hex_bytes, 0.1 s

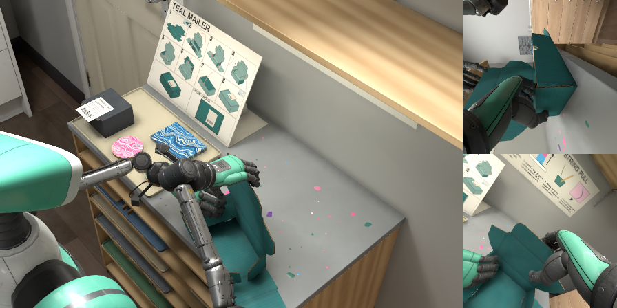R 13 1041 951, 24 95 18, 75 -31 58, 57, tips 15 11 125, 21 83 125, 4 83 125, -12 84 122, -28 85 110. L -37 1212 1038, 76 60 24, -43 19 88, 33, tips 15 -25 124, 20 -76 125, 4 -71 125, -13 -70 121, -27 -72 110. Base. Camera 2083, 0 70 71, 100 -1 0

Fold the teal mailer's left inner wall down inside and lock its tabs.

80080080080080080068480080080080080080080080080080080080080080080081D8088137BB85484FD3E8037EB7FA8028147FF80081380780080E8007FF8117FE800800800
